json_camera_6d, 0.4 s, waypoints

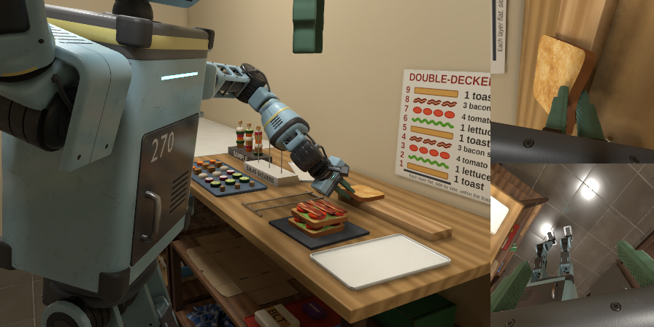R 71 -134 468, 1 97 25, -23 25 -94, 110. L 315 90 1297, 68 54 49, -57 82 -10, 12. Base. Camera 457, 0 -97 -25
{"right": {"position": [0.071, -0.134, 0.468], "rotation": [0.973, 0.052, -0.226, -0.232, 0.248, -0.941], "gripper": 0.110}, "left": {"position": [0.315, 0.090, 1.297], "rotation": [0.455, 0.216, -0.864, -0.569, 0.817, -0.095], "gripper": 0.012}, "base": [0.000, 0.000, 0.000]}

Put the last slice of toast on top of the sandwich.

{"right": {"position": [0.071, -0.133, 0.468], "rotation": [0.973, 0.052, -0.226, -0.232, 0.247, -0.941], "gripper": 0.110}, "left": {"position": [0.311, 0.089, 1.294], "rotation": [0.455, 0.214, -0.864, -0.540, 0.838, -0.076], "gripper": 0.009}, "base": [0.000, 0.000, 0.000]}
